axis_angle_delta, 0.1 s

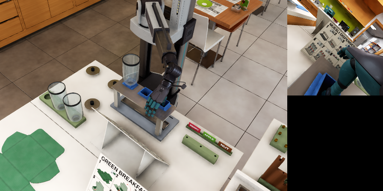R 636 533 978, 22 2 -97, 97 10 22, 93, tips 15 -21 116, 21 114 112, 4 116 117, -13 116 113, -28 111 91. Base. Camera 1425 1010 2067, -55 -40 -73, -64 77 6

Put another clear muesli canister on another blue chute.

position: 0.0 -0.1 -1.2; rotation: 0.85 0.19 0.50 0.1; thumb: 0.1 0.0 0.0; index: 0.0 0.0 0.0; little: 0.0 0.0 0.0
base: 0.0 0.0 0.0
